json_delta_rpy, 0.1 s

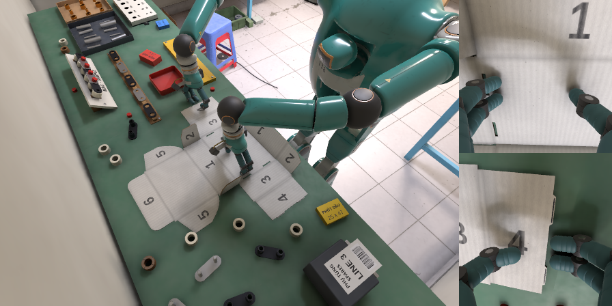R 526 -266 4, -1 21 -98, 15 -97 -21, 30, tips 0 -24 130, 12 23 130, -12 22 130. L 556 30 19, -7 2 -100, -1 -100 -2, 80, tips 0 49 145, 12 -48 146, -12 -48 147. Base. Camera 842 424 751, -32 -48 -82, -83 56 -1

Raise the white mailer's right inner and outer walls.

{"right": {"position": {"x": -1.0, "y": 1.3, "z": -0.1}, "rotation": {"roll": -0.1, "pitch": -0.1, "yaw": 1.4}, "grip": 0.25}, "left": {"grip": 0.62}}
